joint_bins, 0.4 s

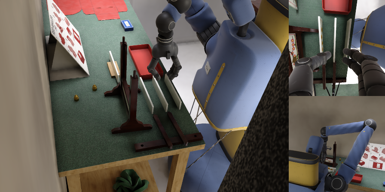R joints 143 19 -98 126 -62 50 26, 428 65 146, -8 1 -100, -100 -2 8, 34, tips 0 -29 176, 15 27 178, -15 27 178. Torso joints 319. Base. Camera 830 1099 1010, -22 -71 -67, -97 24 6

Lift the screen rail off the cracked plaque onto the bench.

133 114 106 89 119 133 92 56 128 128 128 128 128 128 128 128 128 128 128 128 128
